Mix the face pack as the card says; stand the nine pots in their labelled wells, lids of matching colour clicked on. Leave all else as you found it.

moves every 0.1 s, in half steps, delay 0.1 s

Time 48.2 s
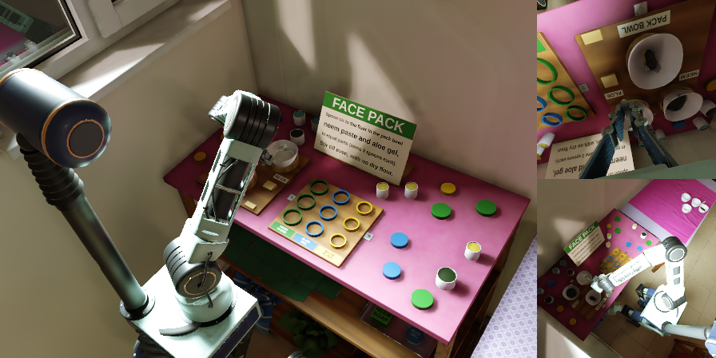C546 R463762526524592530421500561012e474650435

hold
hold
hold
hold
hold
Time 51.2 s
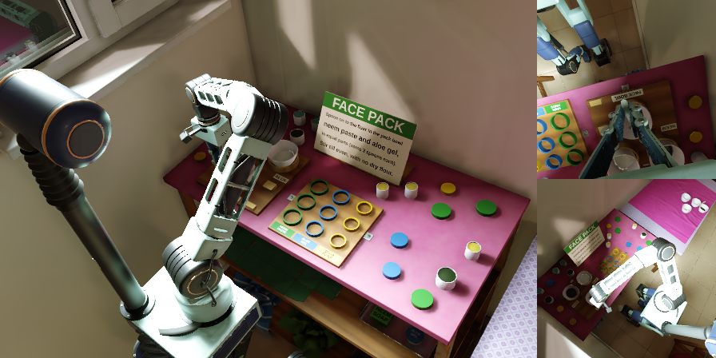C546 R431756514496600495421500561012e478659446

R512500517473500522500
R514502518472500520500
R514508518472500520500e515572554
R515514520473500522500
R514516518474500519500
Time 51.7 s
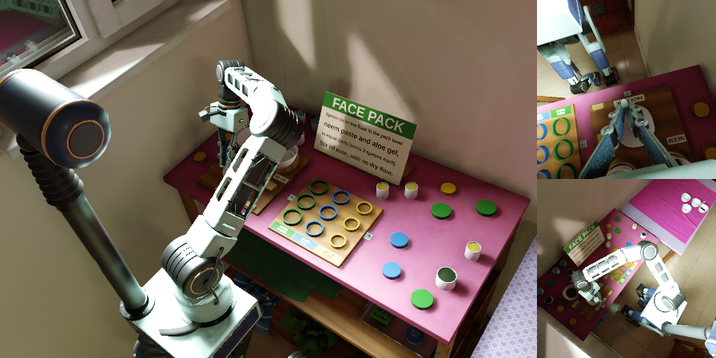C546 R435756518476592469421500561012e484676460

R512516515480500515500
R505510507489500507500
hold
R500498500
hold
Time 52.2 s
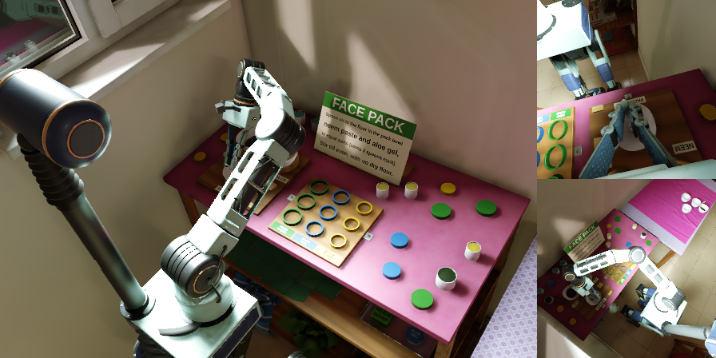C546 R437759521466583455421500561012e484688468

hold
hold
hold
hold
hold
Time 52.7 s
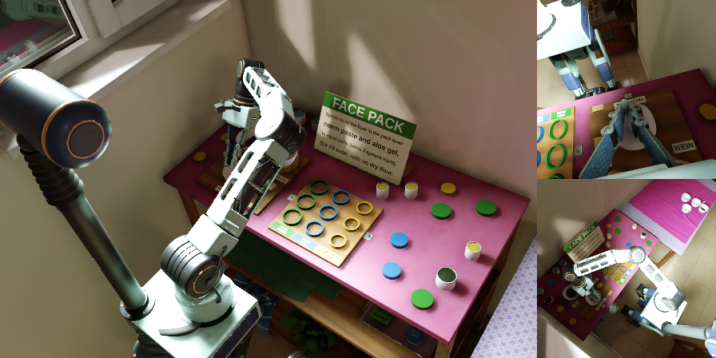C546 R437759522466583456421500561012e484688468

hold
hold
hold
hold
hold
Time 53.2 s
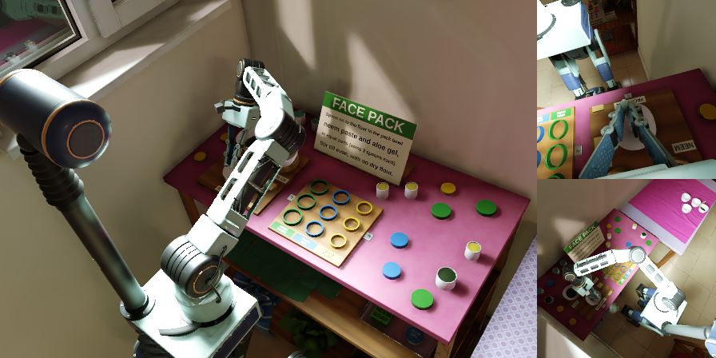C546 R437759522466583456421500561012e484688468

hold
hold
hold
hold
hold
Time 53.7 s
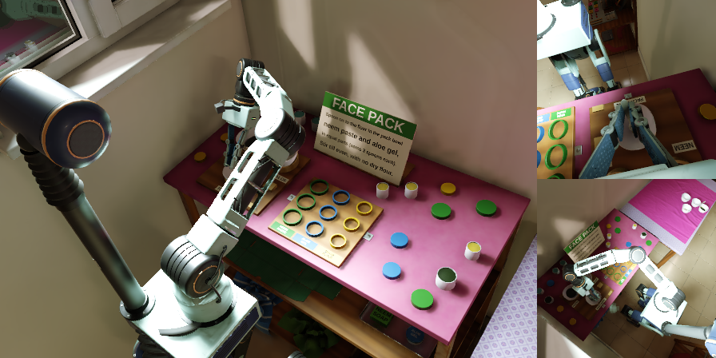C546 R437759522466583456421500561012e484688468

hold
hold
hold
hold
hold
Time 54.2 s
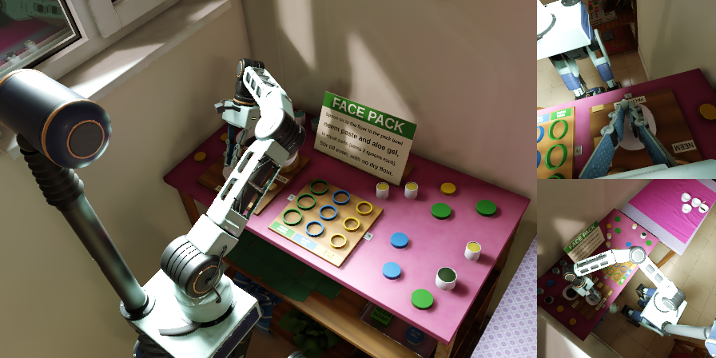C546 R437759522466583456421500561012e484688468

hold
R498500496
R493498493
R493498491
R493498489
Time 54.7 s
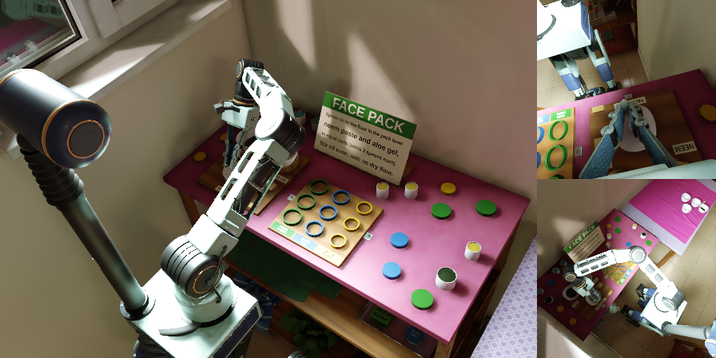C546 R437759521466583456421500561012e484687468

R492496487
R490494487502500498500
R491492489506500497500
R491488489507500495500
R493486489511500491500
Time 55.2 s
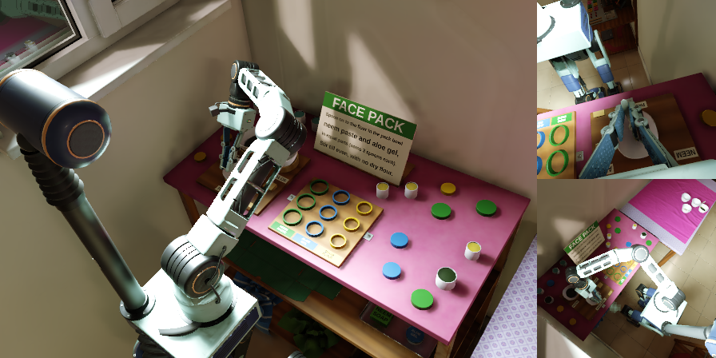C546 R434757518467585458421500561012e485684465

R490484487517500488500
R486482486522500485500
R488480485524500483500
R490478487525500479500
R501480494527500478500
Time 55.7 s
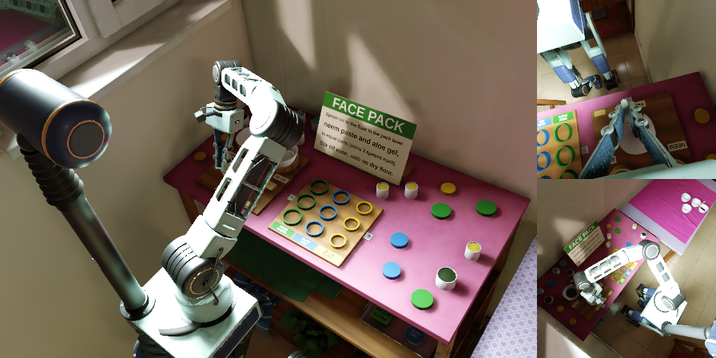C546 R431753514479594473421500561012e483670455

R530484512522500483500
R560490530515500488500e507492479
R585498545507500493500
R593502550504500498500
R594504554
